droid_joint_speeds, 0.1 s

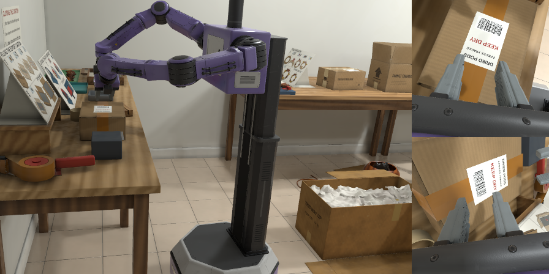R joints 126 43 18 84 19 -63 0, 555 -270 177, 7 67 -74, 7 74 67, 35. L joints 80 18 92 75 89 60 -54, 570 -93 181, 6 -66 -75, -100 -8 -1, 45. Torso joints 795. Base. Camera 719 1638 589, -32 -90 -31, -95 31 6

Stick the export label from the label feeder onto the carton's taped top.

[0.32, 0.29, -0.26, -0.17, -0.01, -0.55, 0.12, 0.45, 0.11, 0.58, 0.11, 0.43, 0.13, 0.21, -0.19, 0.31, 0.000, 0.000, 0.000, 0.00]
